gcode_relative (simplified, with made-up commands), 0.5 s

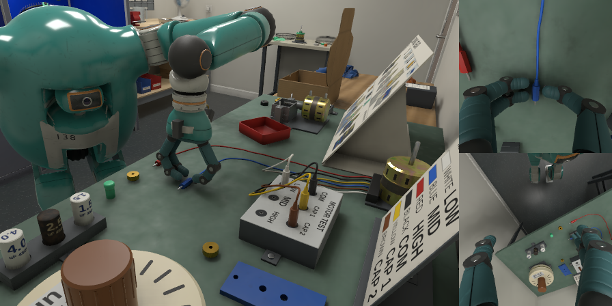R 355 -110 333, 0 0 -100, 0 100 0, 126, tips 0 -75 146, 12 74 147, -12 74 147. L 537 123 8, 3 -3 -100, 88 48 1, 18, tips 0 18 130, 12 -17 131, -12 -17 131. Base. Camera 1033 -115 338, -75 50 -44, 53 84 5

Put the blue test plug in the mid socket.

T2 G91 G1 X0.1 Y0.0 Z-8.6 A0.0 B0.0 C0.0 S13.3
T2 M100 (thumb) 0.0 -4.1 0.0
T2 M100 (index) 0.0 3.4 0.2
T2 M100 (middle) 0.0 4.0 -0.1
